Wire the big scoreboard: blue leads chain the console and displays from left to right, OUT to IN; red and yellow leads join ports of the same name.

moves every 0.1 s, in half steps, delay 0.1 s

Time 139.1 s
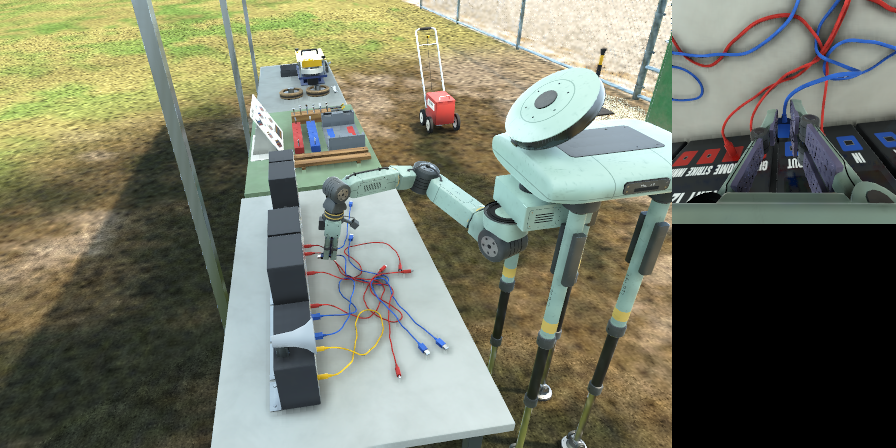C532 R475724563484599500498500400015e561681609

R469528493500480502500
R481516496
hold
R500500500500500500500
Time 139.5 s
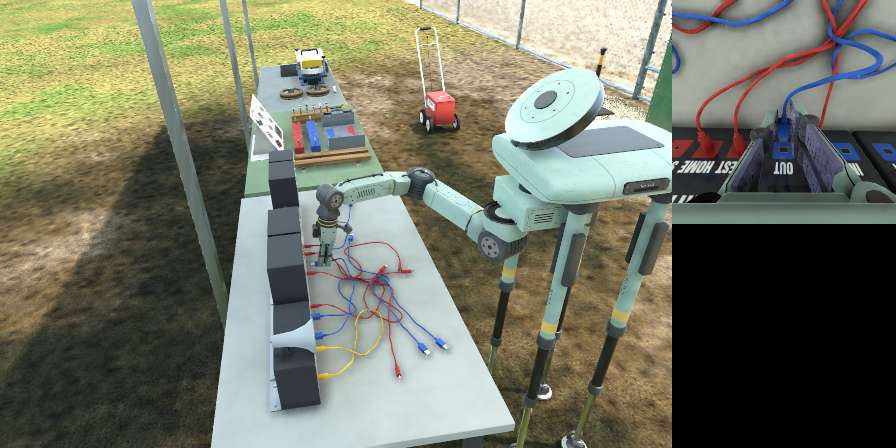C532 R469729561484599497514500401015e556685607

hold
hold
R493500498
R487498497
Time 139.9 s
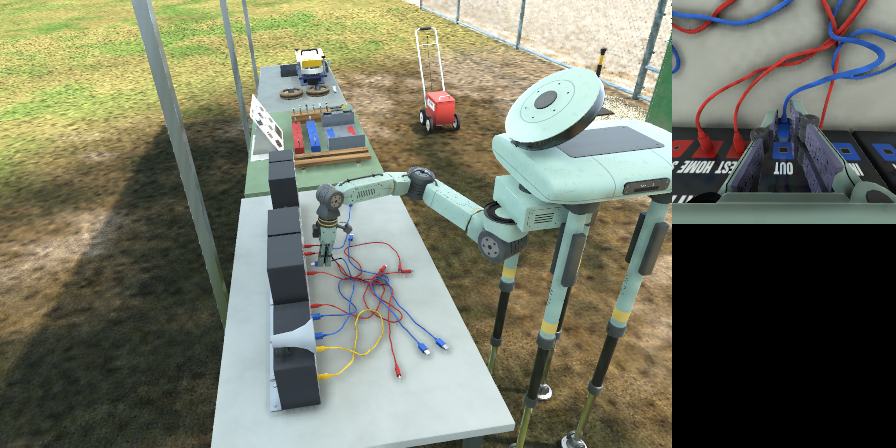C532 R469729561484599497514500401015e556685607

R483500498
R483500498
R483500498
R485500497500500502500
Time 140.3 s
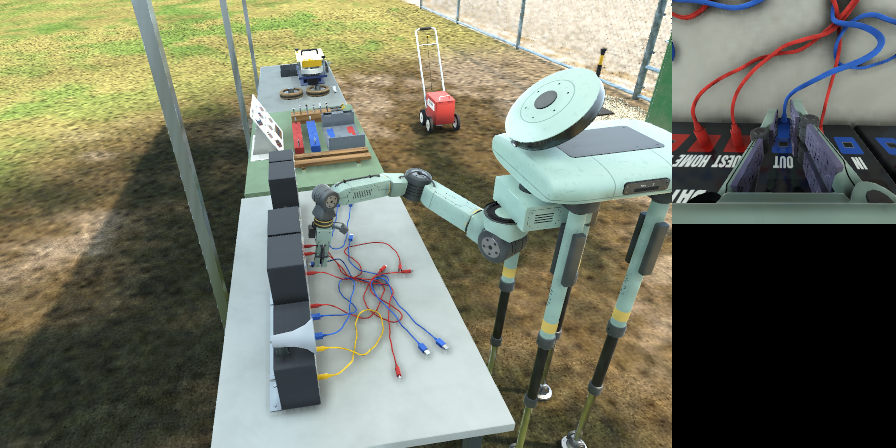C532 R466729561484599497514500401015e554685605

R485498499
R483500498499500504500
R481502498
R481500498499502506500
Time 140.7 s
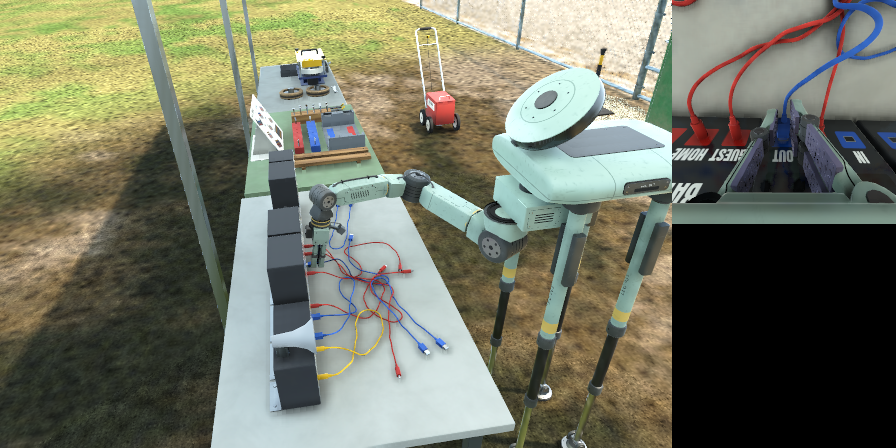C532 R463729560483599497514500401015e552686603

R477500497e494492493
R477500497499500506500e495496495
R479500499e497498497
Re498502499
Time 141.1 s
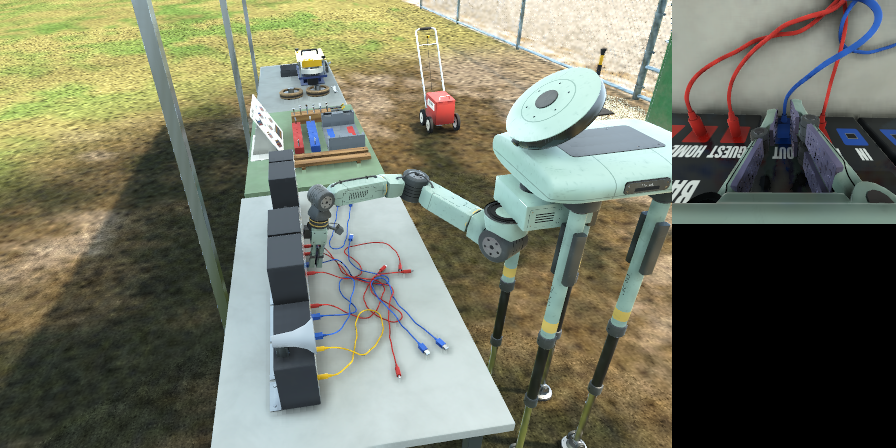C532 R462729560483599497514500401015e551685602

hold
hold
R492500500499500504500
R498500500499500502511
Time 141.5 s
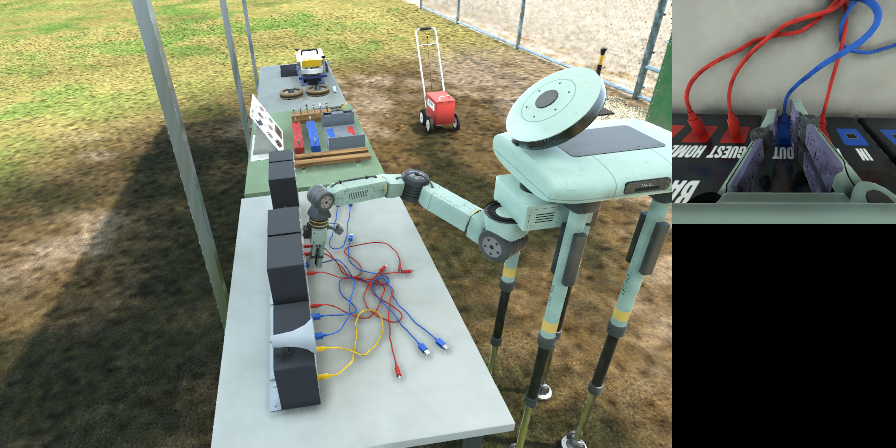C532 R462729560483599497514500401015e551685602

R500500500500500500500
hold
hold
R502498501
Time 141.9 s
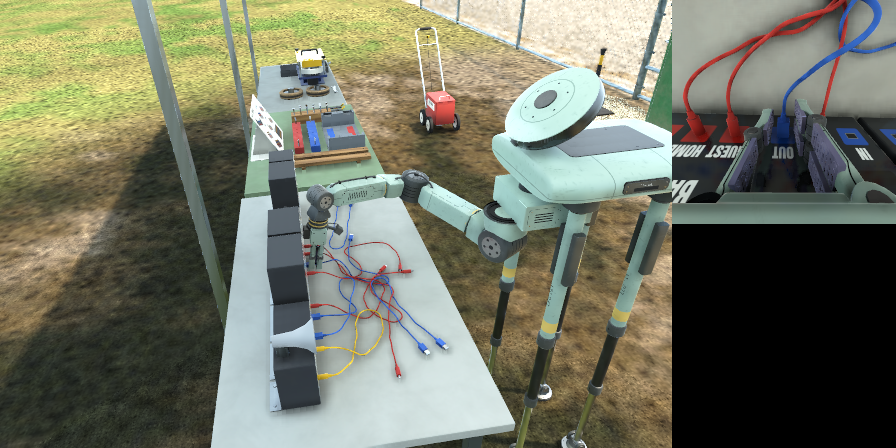C532 R461729560484599497515500401026e551685602

R511482502500506500500
R519464502500514500500
R530458497500530500500
R537460493500546500500e522466507
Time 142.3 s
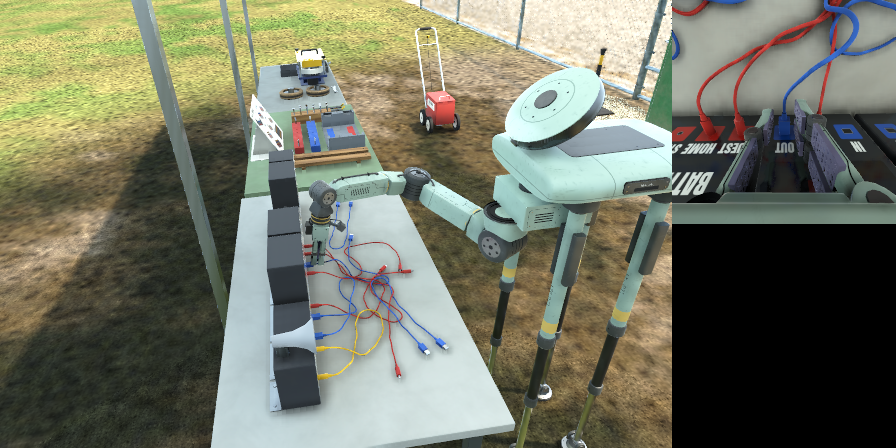C532 R464724561483599498507500400026e552683603

R541472490500556498500e519464504
R538482489500558498500e517468502
R538490487500562498500e515472501
R538494487500562498500e512474499
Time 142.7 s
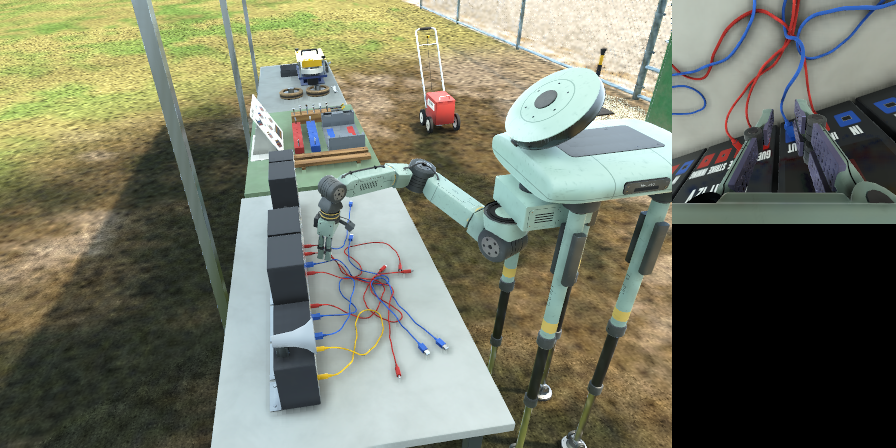C532 R472719559484599504472499404026e556676604

R540496488500560498500e512474497
R540496486500562498500e512474497
R540494486500560498500e509476496
R541494484498562499500e511474495
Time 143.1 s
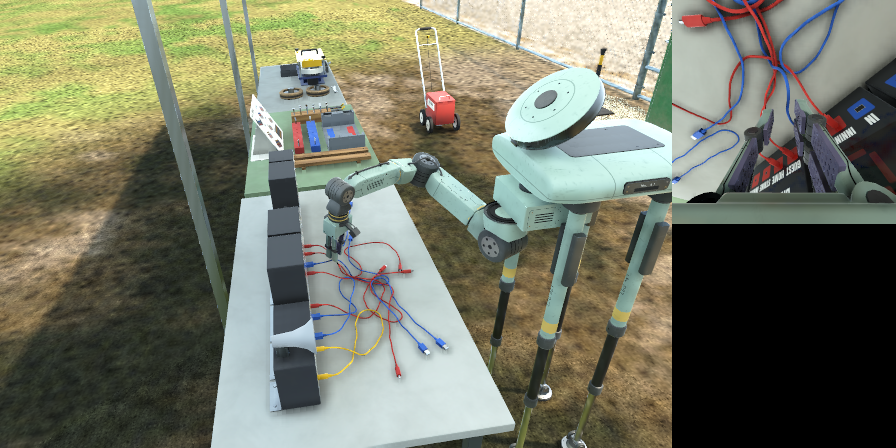C532 R481718555489599511429500430026e559671604

R543494483498562500500
R544494485500560500500
R544494485500562498500e504494499
R538496487498560499500e497508503
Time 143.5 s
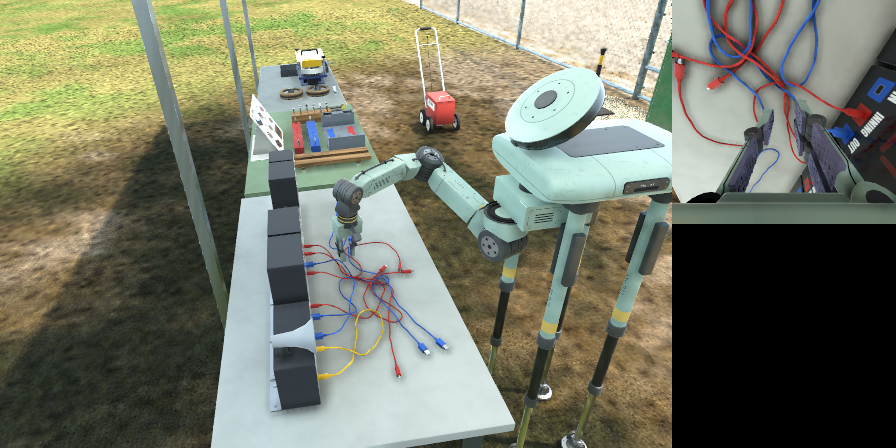C532 R491716552494599515405499467026e562665603

R528498489498558499500
R521500493500552498500
R513500495500540498500
R505500497500526500500
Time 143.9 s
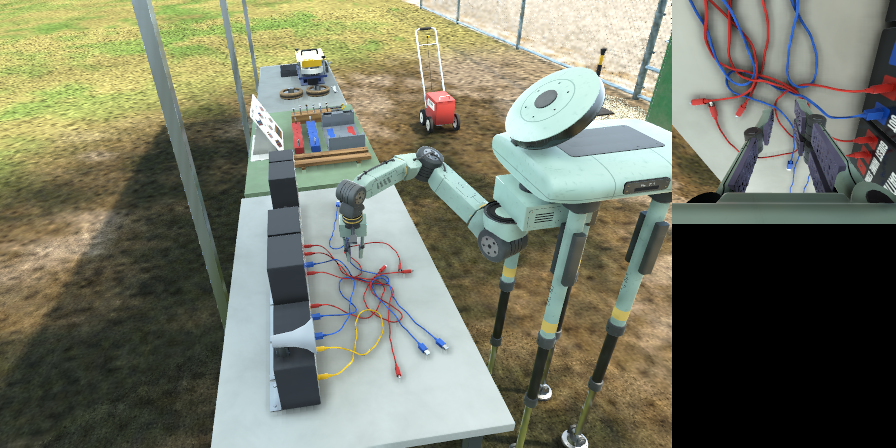C532 R496716550501599515400500507026e561665603

R500500500500514500500
hold
hold
hold
B500497500
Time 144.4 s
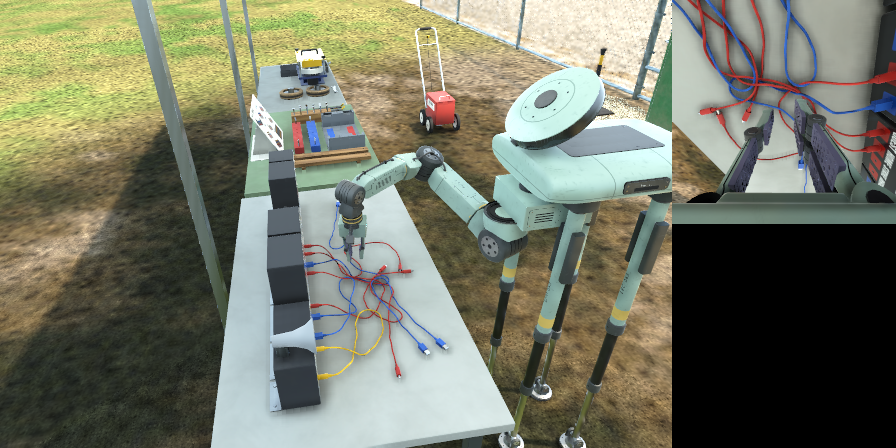C532 R497716550502599514401500516026e561664602

B500492500
B499486500
B499480500
B499474500
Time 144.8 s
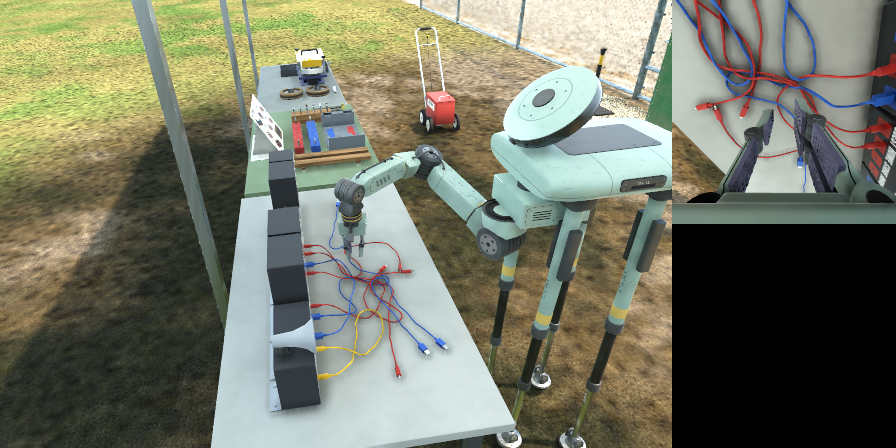C532 R496716554502599514401500516026e561664605

B499470500
B499466500
B498463500
B498460500
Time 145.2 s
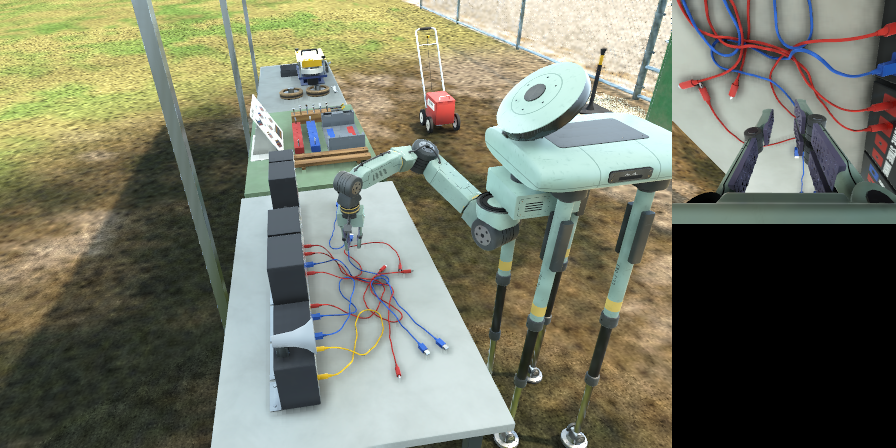C532 R495716567502599514401500516026e560664618

B498458500
B498457500
B498457500
B499458500
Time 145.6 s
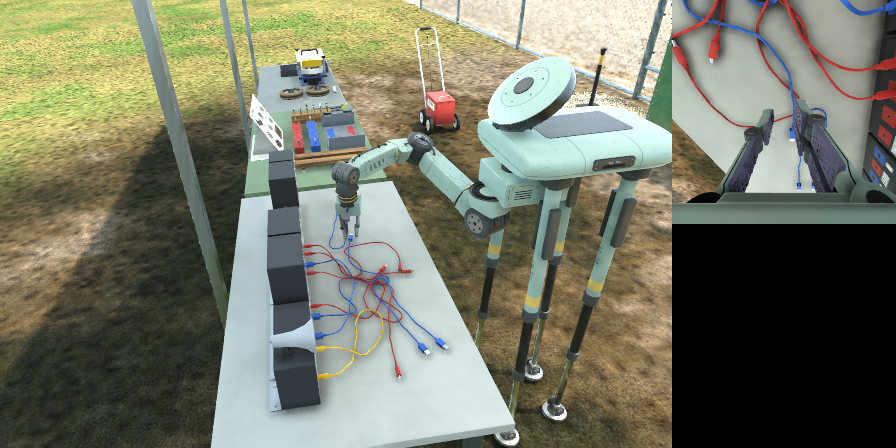C532 R494716585502599514401500516026e559664635

B499460500
B498463500
B498466500
B499469500
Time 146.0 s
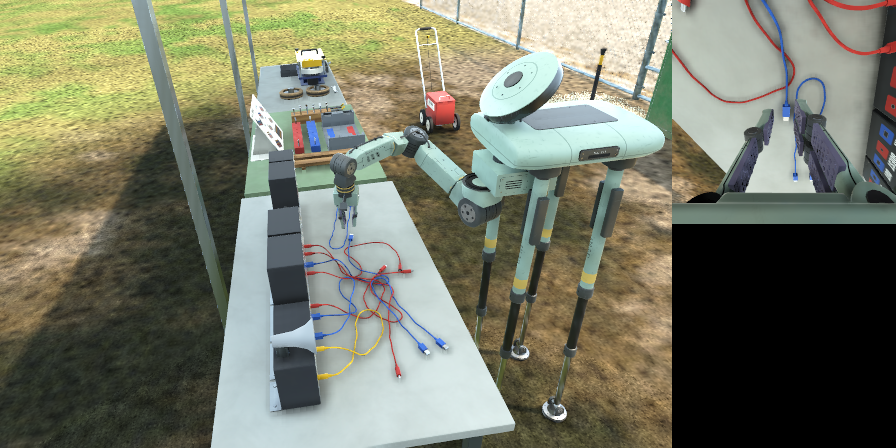C532 R492716602502599514401500516026e557664652

B499473500
B499478500
B499484500
B500490500
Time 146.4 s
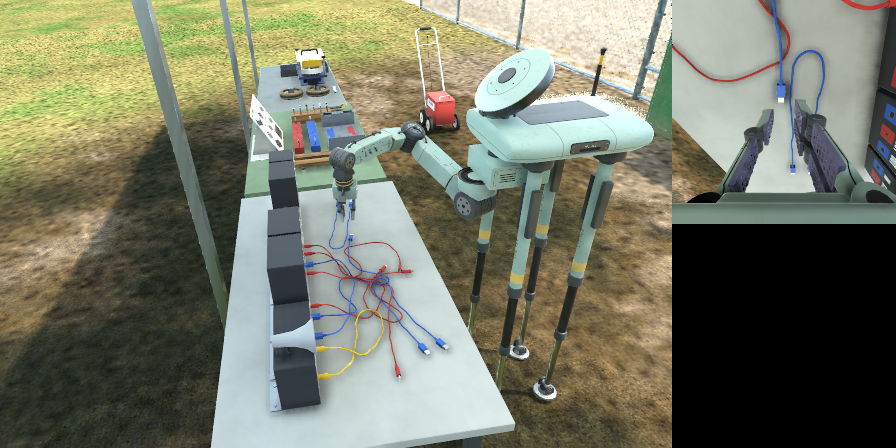C532 R492716613502599514401500516026e556664664

hold
hold
hold
hold
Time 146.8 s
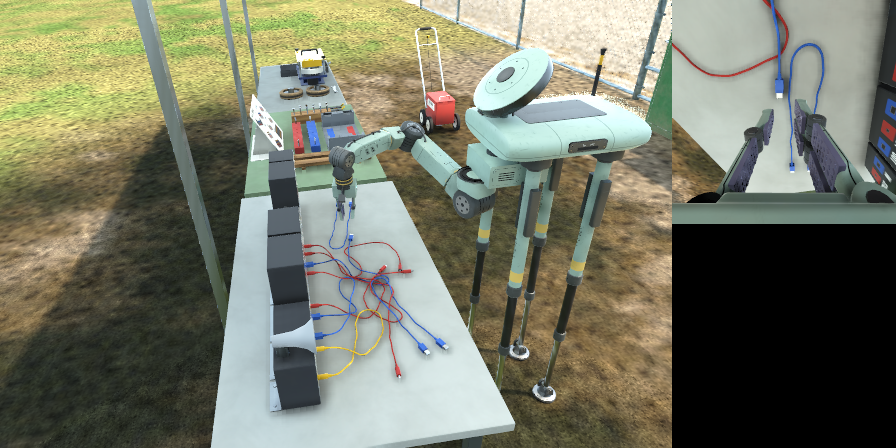C532 R491716614502599514401500516026e556664667

hold
R502516491
R502534483
R502554475
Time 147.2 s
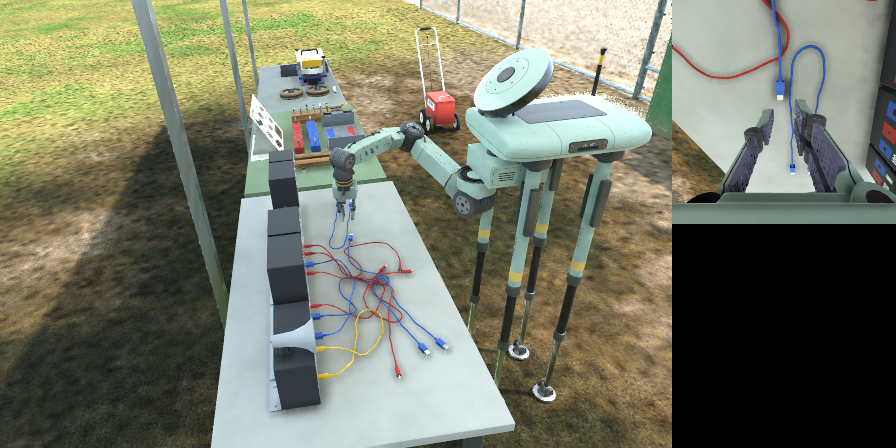C532 R492718613502599514401500516026e556665667

R504564474
R505560478
R501544487e489512497
R501522496
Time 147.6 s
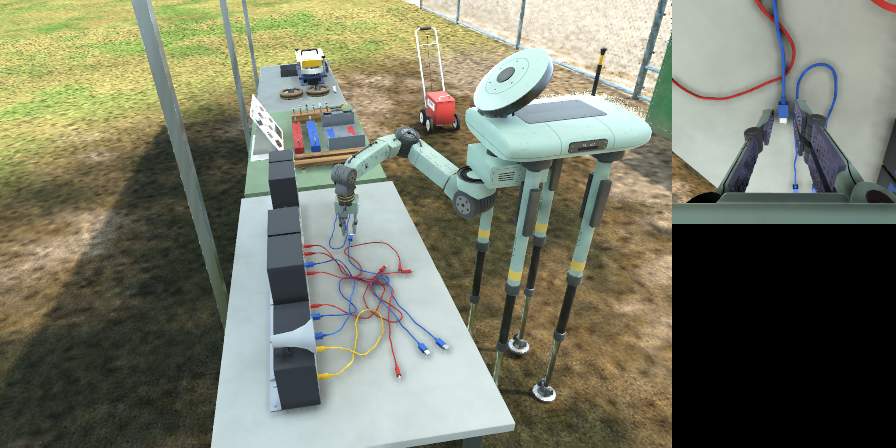C532 R492729609502599515401500516026e552670666

hold
R500500500
hold
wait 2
R500516500498502500500
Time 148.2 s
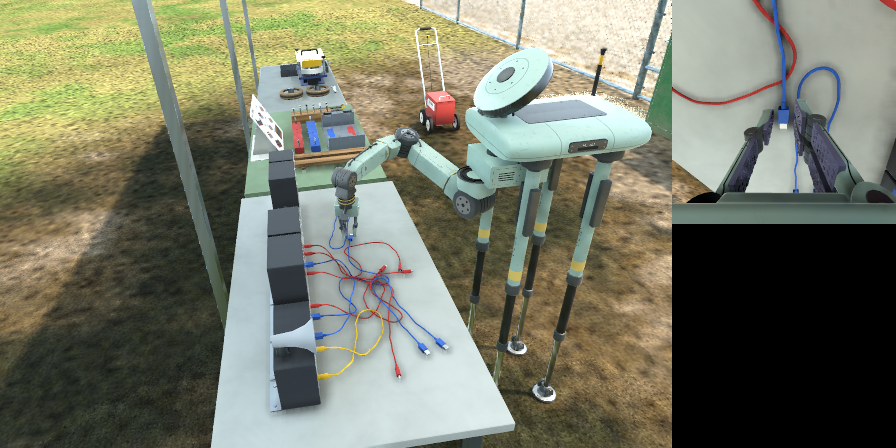C532 R492732608502599514401500516026e552670666

R500530500496502501500
R500534502
R500528502498500500500
R500516500
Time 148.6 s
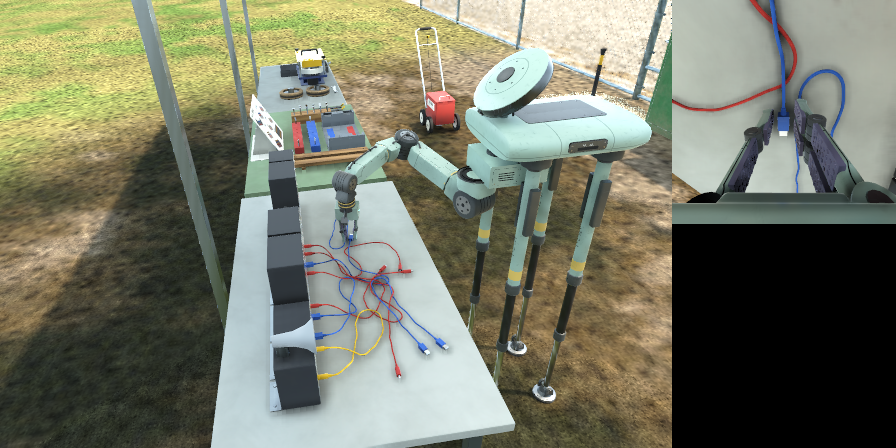C532 R492736608502599513401500517026e552673668

hold
hold
R502502500500500498474
hold
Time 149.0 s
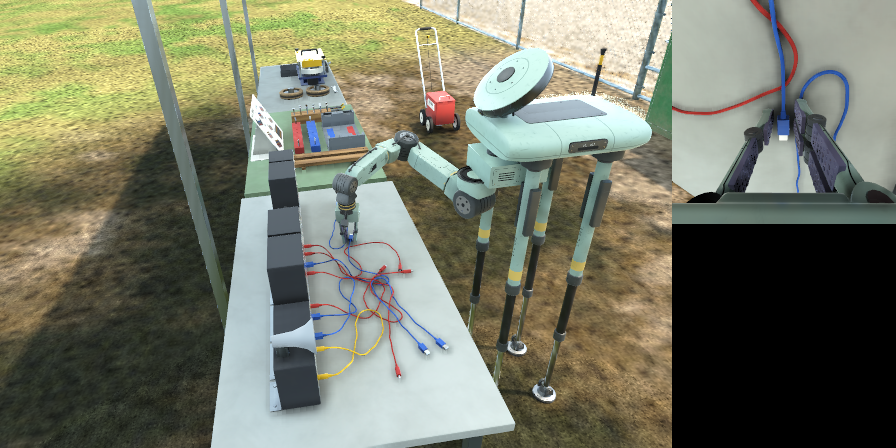C532 R492739608501599512401499517026e551674668

hold
hold
R500502500
hold
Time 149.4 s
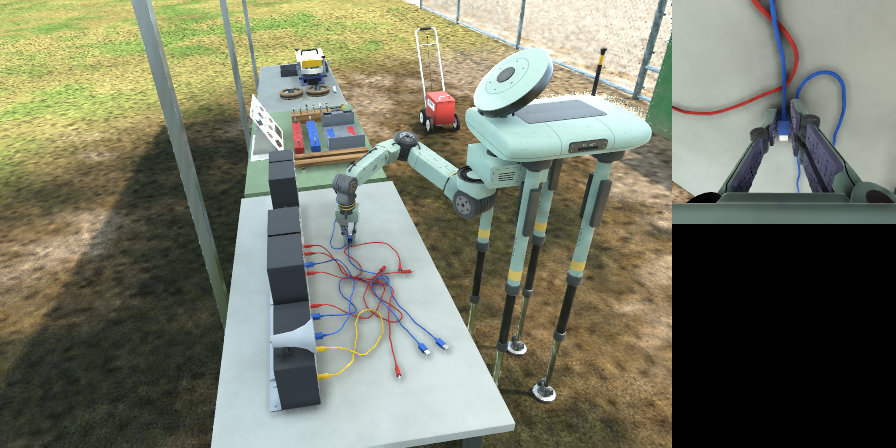C532 R492739608502599512401500517015e551674668

hold
hold
hold
hold
